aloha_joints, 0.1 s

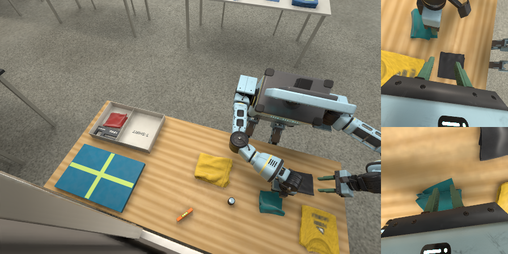R joints 121 -1 -86 69 87 -93 -113, 544 64 39, -1 1 -100, -5 100 1, 27. L joints 129 63 -80 107 121 -79 -44, 487 226 174, -1 -57 -82, -100 0 1, 49. Torso joints 313. Base. Camera 939 -294 1136, -51 -18 -84, -31 95 -2
[2.248, 1.093, -1.393, 1.863, 2.118, -1.378, -0.764, 0.44, 2.108, -0.021, -1.503, 1.198, 1.521, -1.617, -1.979, 0.24, 0.313, 0.000, 0.000, 0.000]

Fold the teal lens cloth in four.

[2.248, 1.093, -1.393, 1.863, 2.118, -1.377, -0.764, 0.44, 2.087, -0.025, -1.512, 1.189, 1.501, -1.598, -1.982, 0.24, 0.313, 0.000, 0.000, 0.000]
